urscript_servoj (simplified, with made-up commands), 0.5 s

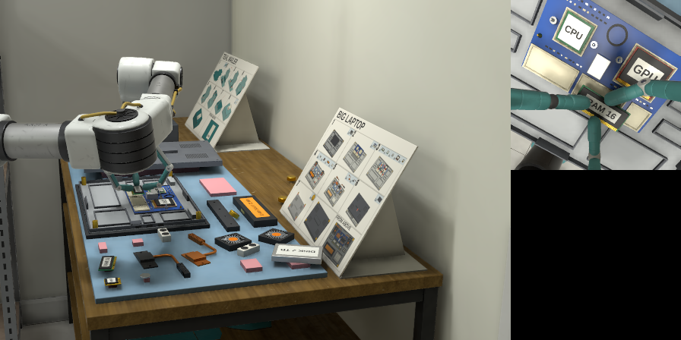R joints 107 36 -80 107 -84 94 -16, 509 -28 38, 0 11 -99, -3 -99 -11, 20, tips 0 -14 166, 17 8 167, -16 7 167. Torso joints 162. Base. Camera 255 -1649 553, 31 91 -27, 95 -32 1
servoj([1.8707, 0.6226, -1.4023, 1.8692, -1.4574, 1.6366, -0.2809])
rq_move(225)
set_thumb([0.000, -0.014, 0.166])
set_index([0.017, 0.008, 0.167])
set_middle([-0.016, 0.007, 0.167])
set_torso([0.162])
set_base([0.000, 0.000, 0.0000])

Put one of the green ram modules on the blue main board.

servoj([1.8625, 0.6092, -1.4030, 1.8607, -1.4692, 1.6233, -0.2850])
rq_move(246)
set_index([0.013, 0.007, 0.166])
set_middle([-0.012, 0.007, 0.165])
